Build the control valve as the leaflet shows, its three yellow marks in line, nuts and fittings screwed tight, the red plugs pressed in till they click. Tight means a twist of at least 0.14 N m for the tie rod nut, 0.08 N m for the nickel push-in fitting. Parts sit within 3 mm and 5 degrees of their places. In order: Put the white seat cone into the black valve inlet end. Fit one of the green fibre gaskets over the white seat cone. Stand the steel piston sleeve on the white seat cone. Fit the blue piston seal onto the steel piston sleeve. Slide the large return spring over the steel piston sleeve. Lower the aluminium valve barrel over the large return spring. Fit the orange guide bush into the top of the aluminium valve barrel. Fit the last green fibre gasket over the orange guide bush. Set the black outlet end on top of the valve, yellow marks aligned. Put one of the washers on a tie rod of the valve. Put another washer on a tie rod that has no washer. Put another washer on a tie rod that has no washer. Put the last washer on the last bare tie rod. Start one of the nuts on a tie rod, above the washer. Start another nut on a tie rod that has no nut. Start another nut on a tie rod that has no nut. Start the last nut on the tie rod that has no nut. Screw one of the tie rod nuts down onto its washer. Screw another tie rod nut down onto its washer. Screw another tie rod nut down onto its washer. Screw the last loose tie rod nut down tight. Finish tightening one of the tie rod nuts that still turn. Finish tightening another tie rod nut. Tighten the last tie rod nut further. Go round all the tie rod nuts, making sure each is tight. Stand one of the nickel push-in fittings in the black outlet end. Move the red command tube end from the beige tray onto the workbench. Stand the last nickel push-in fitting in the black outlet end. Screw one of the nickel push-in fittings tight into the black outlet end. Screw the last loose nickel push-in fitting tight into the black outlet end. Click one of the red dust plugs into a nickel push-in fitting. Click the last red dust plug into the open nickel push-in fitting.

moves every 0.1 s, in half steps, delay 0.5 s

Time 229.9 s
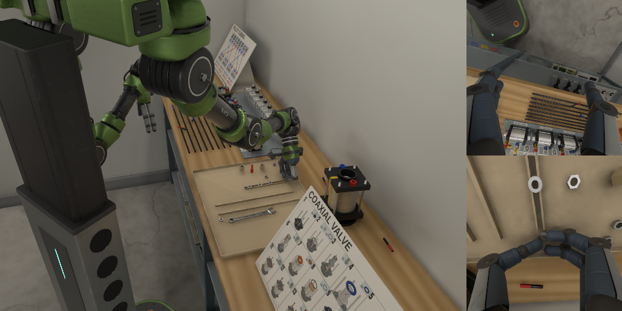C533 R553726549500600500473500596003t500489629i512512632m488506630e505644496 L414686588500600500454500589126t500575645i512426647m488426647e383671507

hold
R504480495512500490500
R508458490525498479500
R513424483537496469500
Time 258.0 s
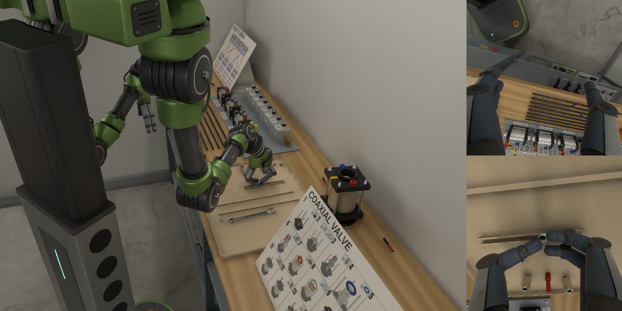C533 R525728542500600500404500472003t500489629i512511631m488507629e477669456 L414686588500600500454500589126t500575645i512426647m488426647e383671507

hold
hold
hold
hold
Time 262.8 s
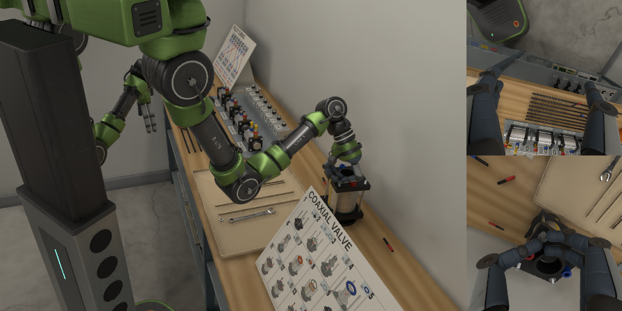C533 R584686491500600500425500566003t500489629i512511631m488507629e503663460 L415686588500600500454500589126t500575645i512426647m488426647e383671507

hold
hold
hold
hold
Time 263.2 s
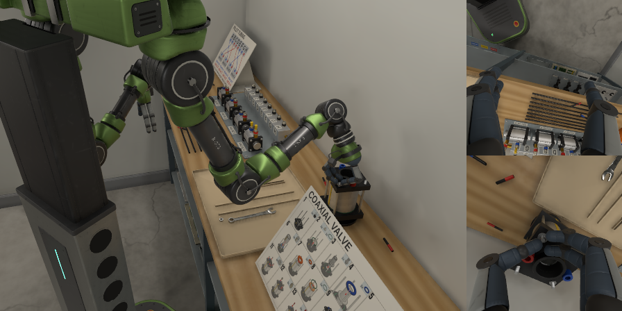C533 R584688491500600500425499566003t500489629i512511631m488507629e503663460 L415686588500600500454500589126t500575645i512426647m488426647e383671507

R496500499
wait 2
R496498499t500501499i500498499
R496496499t500501500i500499500
R496492499t500498500i500502500m500502500
R496488500t500497500i500503500m500503500
R491476507501498498500t500495500i500505500m500505500
R484468520501492498500t500493500i500507500m500509501
R464466544500482500500t500495500m500509501
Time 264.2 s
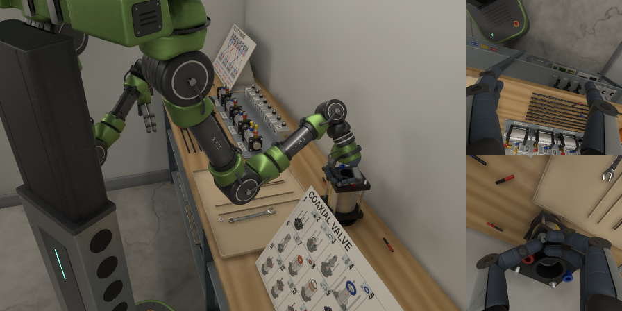C533 R584689491500600500425499566003t500489629i512511631m488507629e503663460 L415686588500600500454500589126t500575645i512426647m488426647e383671507

R439472571500470500500
R413480596500458500500t500499500
R396490609500448500500
R383494615500444500500
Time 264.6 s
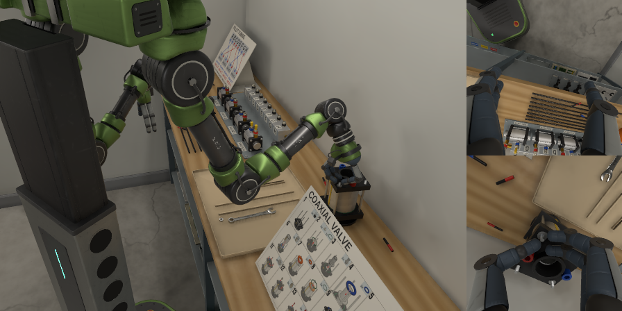C533 R584687492500600500425499566009t500486629i512513631m488509629e503663460 L415686588500600500454500589126t500575645i512426647m488426647e383671507

R375496614500442500500
R365498606499442502500
R360500597501440503500
R353500586501440503500
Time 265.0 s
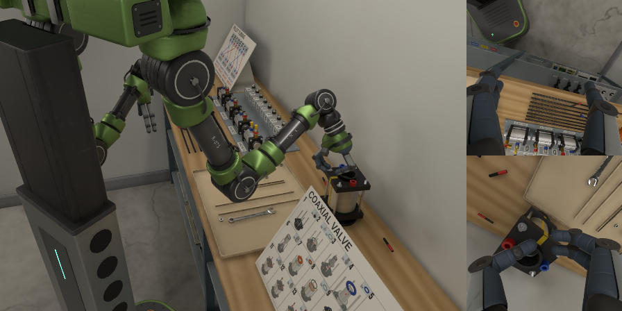C533 R577683501500600500417500556020t500481629i512519631m488517630e500663462 L415686588500600500454500589126t500575645i512426647m488426647e383671507

R352506577502442501500
R360524568502446501500
R375550556502454501500
R398588539501462503500
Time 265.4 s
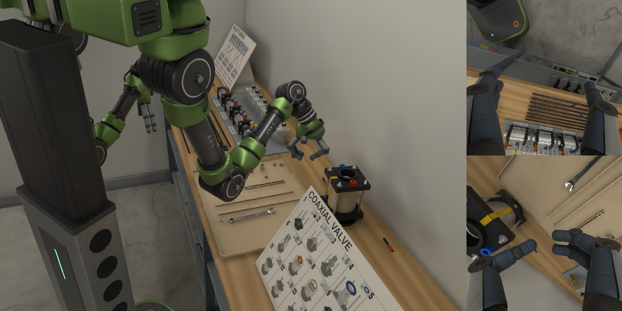C533 R558682518500600499404501528021t500481629i512519631m488518630e491665464 L415686588500600500454500589126t500575645i512426647m488426647e383671507

R417620527501472503500
R434642518501478503500
R444646513502482501500
R457624507502486501500
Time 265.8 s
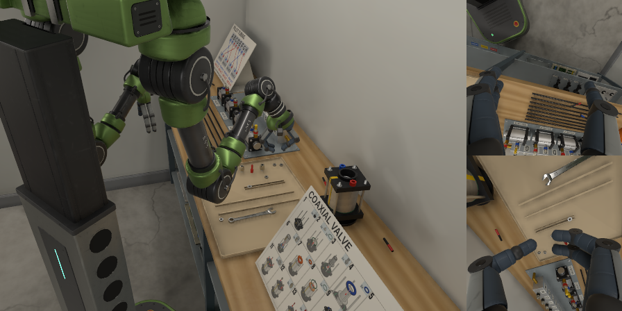C533 R536683532500600500400500498021t500481629i512519631m488518630e483667463 L414686588500600500454500589126t500575645i512426647m488426647e383671507

R468594505502488501500
R480556501
hold
hold
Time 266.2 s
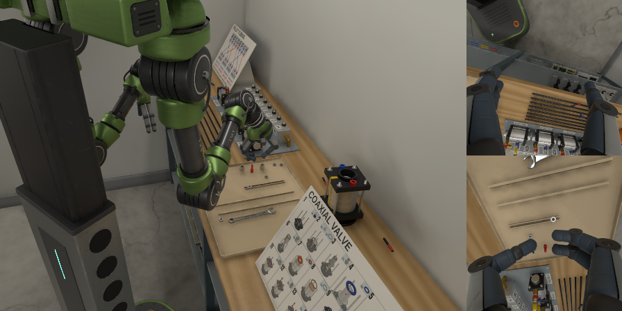C533 R522699538500600499402500480021t500481629i512519631m488518630e477669457 L414686588500600500454500589126t500575645i512426647m488426647e383671507

hold
hold
hold
hold
